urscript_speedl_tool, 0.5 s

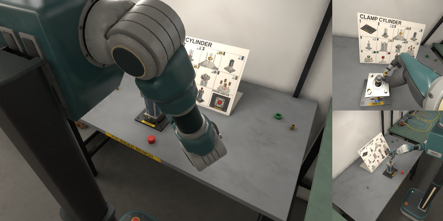R -60 580 800, -25 90 35, 81 0 59, 1, tips 15 34 124, 17 55 125, 7 45 63, -10 43 56, -22 42 50. Base. Camera 771, -4 67 74, 100 6 0

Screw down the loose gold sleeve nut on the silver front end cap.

speedl(in_tool([0.001, 0.000, 0.004, 0.51, 0.00, -1.03]), a=5)
rq_move(241)
set_thumb([-0.018, -0.072, 0.031])
set_index([-0.013, 0.071, 0.037])
set_middle([0.000, 0.000, 0.000])
set_ring([0.000, 0.000, 0.000])
set_little([0.000, 0.000, 0.000])
set_base([0.000, 0.000, 0.000])
